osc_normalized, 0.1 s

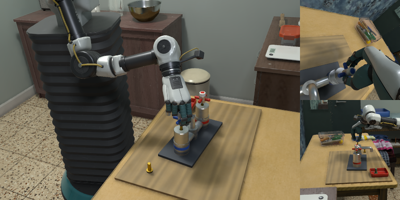R 457 -459 152, -1 0 -100, 36 -93 -1, 25, tips 15 27 124, 24 67 125, 7 66 125, -10 42 56, -22 42 51. Base. Camera 512 -1253 682, -16 85 -50, 99 15 -7

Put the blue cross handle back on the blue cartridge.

[0.003, -0.001, -0.015, 0.000, 0.000, 0.000, 0.79, 0.000, 0.000, 0.000, 0.000, 0.000, 0.000, 0.000, 0.000, 0.000, 0.000, 0.000, 0.000, 0.000, 0.000, 0.000, 0.000, 0.000, 0.000]
